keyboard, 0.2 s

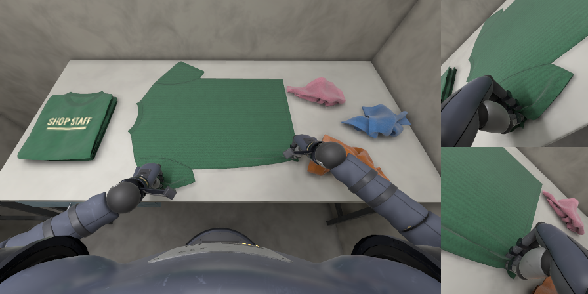R 278 646 340, 0 100 0, 1 0 100, 0, tips 15 38 126, 22 52 126, 3 51 126, -12 47 122, -27 49 109. L -213 645 227, 0 100 0, 0 0 -100, 0, tips 15 -39 125, 20 -53 126, 2 -48 126, -13 -47 122, -28 -49 109. Base. Head 0 60. Camera 1463, 0 87 50, 100 0 0

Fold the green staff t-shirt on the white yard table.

R> r6 w1 L> r15 w6 l1
